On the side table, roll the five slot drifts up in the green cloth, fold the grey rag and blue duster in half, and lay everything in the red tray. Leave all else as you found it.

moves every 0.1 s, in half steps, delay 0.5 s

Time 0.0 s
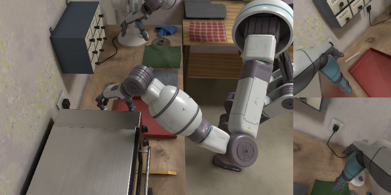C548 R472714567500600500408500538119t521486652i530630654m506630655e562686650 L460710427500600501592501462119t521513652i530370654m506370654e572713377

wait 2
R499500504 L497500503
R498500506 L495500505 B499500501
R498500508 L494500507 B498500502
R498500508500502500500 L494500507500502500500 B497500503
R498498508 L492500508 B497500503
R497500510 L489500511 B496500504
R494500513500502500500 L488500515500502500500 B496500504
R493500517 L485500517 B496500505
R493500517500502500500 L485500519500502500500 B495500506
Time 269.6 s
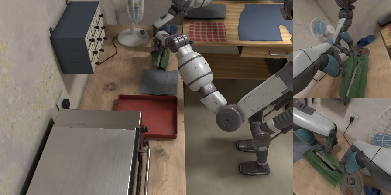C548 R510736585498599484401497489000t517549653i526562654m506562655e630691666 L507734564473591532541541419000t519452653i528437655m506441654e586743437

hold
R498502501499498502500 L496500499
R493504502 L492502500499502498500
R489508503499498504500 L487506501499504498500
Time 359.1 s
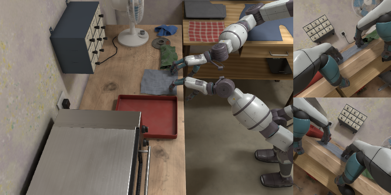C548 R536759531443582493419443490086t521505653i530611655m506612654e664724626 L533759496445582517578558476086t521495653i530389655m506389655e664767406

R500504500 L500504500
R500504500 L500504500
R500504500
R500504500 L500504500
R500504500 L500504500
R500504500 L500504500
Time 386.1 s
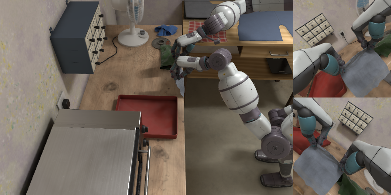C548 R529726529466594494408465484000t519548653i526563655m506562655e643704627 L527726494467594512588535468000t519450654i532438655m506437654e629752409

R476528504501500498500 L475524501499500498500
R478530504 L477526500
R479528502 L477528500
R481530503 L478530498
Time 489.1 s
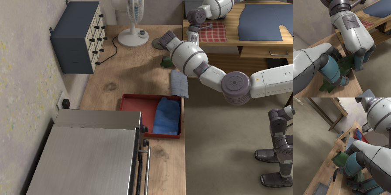C548 R550752557476597501491499400006t522540653i530567655m506567655e655687642 L535752560514599499491501400072t521488653i530396654m506396655e583698441

Lt500503500i500512500m500512500
L500498500i500513500m500513499
Lt500500499i500502499m500506499
Lt500488498i500505498m500502498
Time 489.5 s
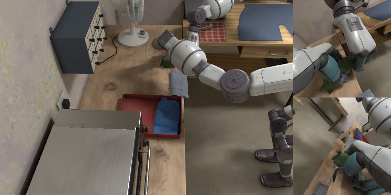C548 R550752557476597501491499400006t521540653i530567655m506567655e655687642 L534751560519598498491500400050t521478653i530408655m506407655e583697443

Lt501478497i500509497m500503498
Lt502474495i499514496m500506497
Rm500498500
Lt501486497i500511497m501507498
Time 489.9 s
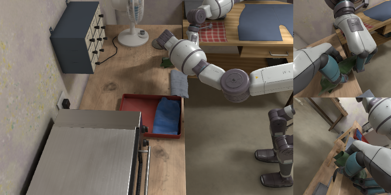C548 R550752557476597501492499400006t521540653i530567655m506568655e655687642 L534751560519598498491500400043t522481653i530417655m506418655e583697443

Rt500502500i500506500m500508500
Lt500493499i500508498m500505499
Lt500493499i500507499m500505500
hold
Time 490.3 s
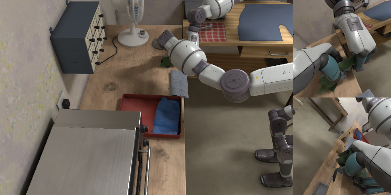C548 R550752557476597501491499400005t521541653i530567655m506566654e655686642 L534751560519598498491500400021t523461650i529422653m505419654e583697443

L500500500t501492498i500508498m500506499
Lt501490497i499509497m500508498
Lt501489497i499510497
hold
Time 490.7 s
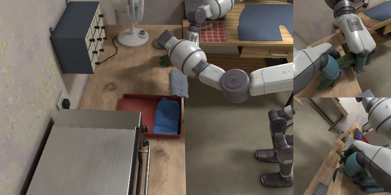C548 R550752557476597501491499400009t521543653i530572654m506573654e655686642 L534751560519598498491500400009t522456650i530429652m506424653e583697443

Lt501488497i500510497m500507498
Lt501487497i500510497
Lt501486496m501508497
Li500511496m501508497
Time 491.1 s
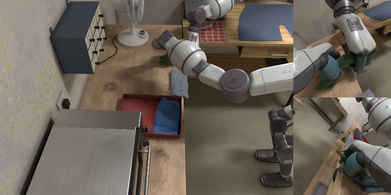C548 R550752557476597501491499400010t521543653i530573655m506573654e655686642 L534751560519598498491500400008t522456650i529430653m506426654e583697443

Lt501488497i500510497
Lt501490498i500508498m500506498
Lt501492498i500507498
Lt500493498i500506498
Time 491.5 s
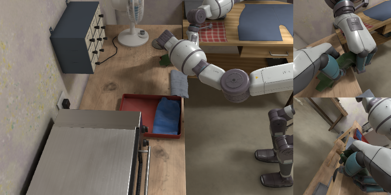C548 R550752557476597501491499400010t521543653i530573655m506573654e655686642 L534751560519598498491500400008t522456651i529430654m506427654e583697443

Lt500496499i500505498m500505498
Lt500498500i500503499m500504499
Lt500499500
Lt500499500i500501500m500503499
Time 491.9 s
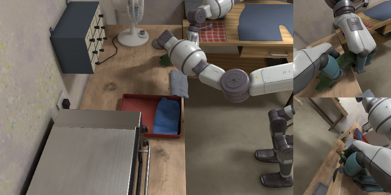C548 R550752557476597501491499400010t521543653i530573655m506573654e655686642 L534751560519598498491500400008t522457652i530430654m506427655e583697443

Lt500499500
hold
Lt500499500
Lt500499500
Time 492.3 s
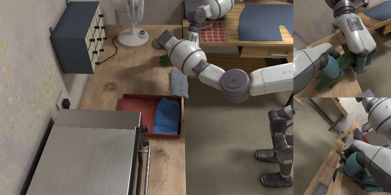C548 R550752557476597501491499400010t521543653i530573655m506573654e655686642 L534751560519598498491500400009t522459653i530431654m506428655e583697443

hold
hold
Lm500502500
hold
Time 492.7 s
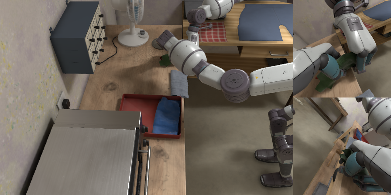C548 R550752557476597501491499400010t521543653i530573655m506573654e655686642 L534751560519598498491500400011t521460653i530430655m505428655e583697443

hold
hold
hold
hold
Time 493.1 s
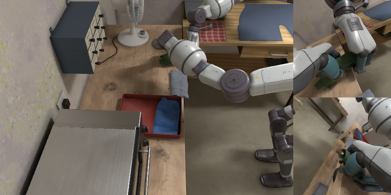C548 R550752557476597501491499400010t521543653i530573655m506574654e655687642 L534751560519598498491500400012t521461654i530430655m505429655e583697443

hold
hold
hold
hold
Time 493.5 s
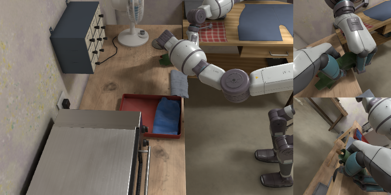C548 R550752557476597501491499400010t521543653i530573655m506574654e655687642 L534751560519598498491500400012t521461654i530430655m505429655e583697443

hold
L500498500499500502500
R502500501 L502500501501500504500t500504500i500494501m500495500
R502502501 L502500499500500506500t500517501i500478502m500478501
R504504499 L502502499502500509500t500526500i499474501m500473500
R504504499 L502502501502500509500t500523499i499472498m501480499
R504506499 L501504498502500509500m501484499
R502506499502500501500 L501502498500500508500i500491499
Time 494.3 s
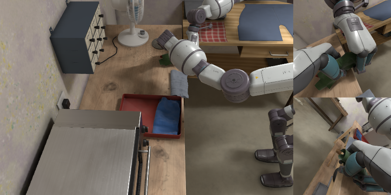C548 R550752557476597501491499400010t521543653i530573655m506574655e655686642 L534751560517598498491500400013t521462654i530429655m505428655e583697443

R502506499 L501504498500500506500
R502506499 L502502501501500504500m500498499
R502506501m499499500 Li500501500
R500506500 L499500502499500502500
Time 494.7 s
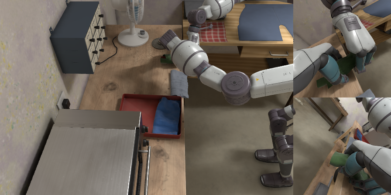C548 R551753557476597501491499400010t522543653i530573655m506574655e656687642 L534752560512599499491500400065t521486653i530399655m506403655e583698440

R500506500
R500508500499500502500
R502508501
R502506501
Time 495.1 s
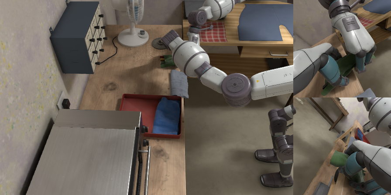C548 R551755557476597502491500400010t521543653i530573655m506574655e656687642 L534752560508600499491500400075t521489653i530394655m506394654e583698438

R500506500m501499499
R500506500
R500506500
R500504500
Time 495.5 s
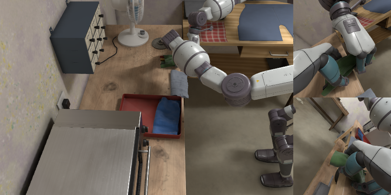C548 R551756557475597502491500400010t521543653i530573655m505573655e657688642 L534752560507600499491500400075t521489653i530395655m506394654e583698438

R500504500
R500504500499500502500
hold
Rm500501500
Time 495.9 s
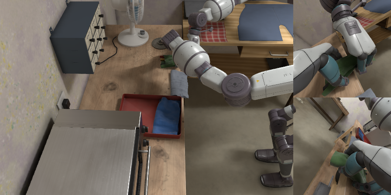C548 R551758557475597502491500400010t521543653i530573655m506573654e657688642 L534752560507600499491500400075t521489653i530395655m506394654e583698438

Rm500501501
hold
hold
hold
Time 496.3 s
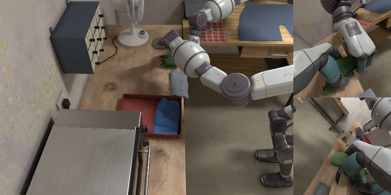C548 R551758557474597502491500400009t521543653i530573655m506573654e657689642 L534752560507600499491500400075t521489653i530395655m506394654e583698438

hold
L500490500
L498480499
R502500501 L496468499501500502500
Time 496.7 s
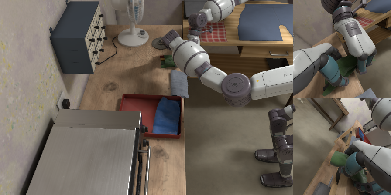C548 R551758557474597502491500400010t521543653i530573655m506574655e657689642 L534752560507600499491500400075t521489653i530395655m506394654e583698438

L494460498501498502500
L485452500501496502500
L470454502499494502500e490468508
L455468504499490502500e489468516
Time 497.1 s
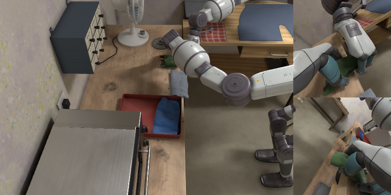C548 R551758557474597502491500400010t521543653i530573655m506574655e657689642 L534750560507600499491500400075t521489653i530395655m506394654e583697438

L442484507499486502500
L436498507499484504500
L434500507501484504500
L436502505501484504500
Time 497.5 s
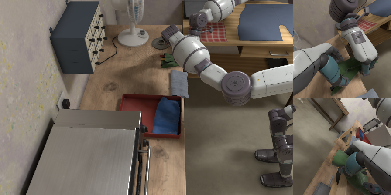C548 R551758557474597502491500400010t521543653i530573655m506574655e657689642 L531741560505600500494500400075t521489653i530395655m506394654e581693438

L436502505501484504500
L436502507499486504500
L436504507499486504500e500464546
L444504508499486504500e500460539
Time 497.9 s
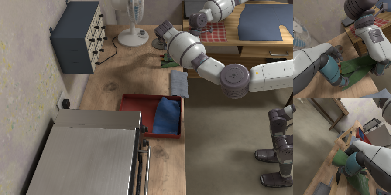C548 R551758557474597502491500400010t521543653i530573655m506574655e657689642 L518739561504600500505500400075t521489653i530395655m506394654e580688444

L451500503501488504500e499464533
L466500503501492504500e499474527
L475500501499494504500e501482521
L487502503e503490511
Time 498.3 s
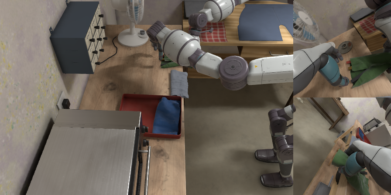C548 R551758557474597502491500400010t521543653i530573655m506574655e657689642 L505740563503600500515500401075t521489653i530395655m506394654e581684454

hold
hold
hold
L506500500502502501500t500497500i500502500m500501500
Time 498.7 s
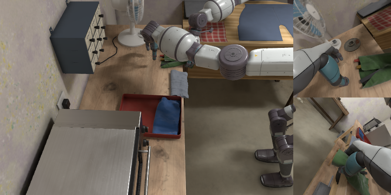C548 R551758557474597502491500400010t521543653i530573655m506574655e657689642 L497740564501600500522500402075t521489653i530395655m506394654e581678461

L515500500504506501500t500494500i500505500m500505500e495504472
L526502497506510502500t500491500i500508500m500508500e491502458
L534502497508512500500t500489500i500510500m500511500e493508450
L544502498510516501500t500489500i500511500m500511500
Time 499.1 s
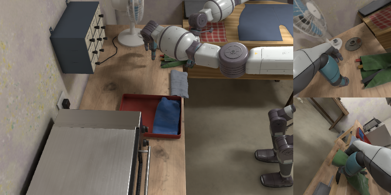C548 R551758557474597502491500400010t521543653i530573655m506574655e657689642 L496740564500600500522500402075t521489653i530395655m506394654e581677461

L552508498512520501500t500501500i500501500m499500500
L552508498512520501500t501494500i500505500m500501500
L551508497513520499500t500501500i500502500m500502500
L546510500511520499500t500497500i500505500m500505500
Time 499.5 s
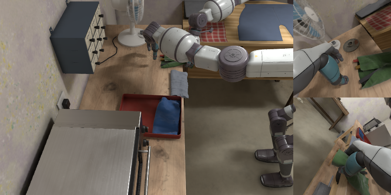C548 R551758557474597502491500400010t521543653i530573655m506574655e657689642 L501740564499600504516504401058t521481653i529403655m506402654e579678453

L537510500509518498500t500497500m500504500
L527508501507512498500t500495500i500503500m500501500e503514488
L519506499505508497500t501487498i500508498m500503499
L512504501t499500500i501500500m500502500
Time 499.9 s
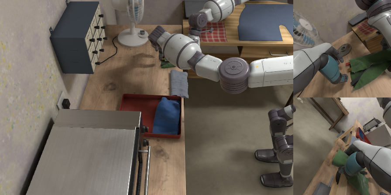C548 R551758557474597502491500400010t521543653i530573655m506574655e657689642 L512742564499599512502512401047t522475653i529410655m506407654e579685442

Lt499503500i500497500
hold
hold
L501508498498502499500
